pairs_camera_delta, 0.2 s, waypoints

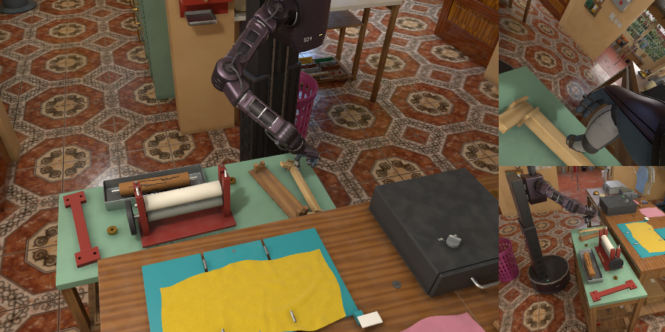R 195 -2 1515, -2 75 67, 92 -25 30, 36, tips 12 15 104, 20 64 105, 5 64 105, -9 33 56, -18 33 50. Base. Camera 1080, 2 -75 -66

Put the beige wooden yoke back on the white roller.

position x=+0 y=+33 z=-16 rotation rx=+6.0 ry=+1.0 rz=+3.9 grip=+2 thumb thumb_x=+0 thumb_y=+0 thumb_z=+0 index index_x=+0 index_y=+0 index_z=+0 middle middle_x=+0 middle_y=+0 middle_z=+0 ring ring_x=+0 ring_y=+0 ring_z=+0 little little_x=+0 little_y=+0 little_z=+0 | base forward=+0 left=+0 turn_left=+0.0
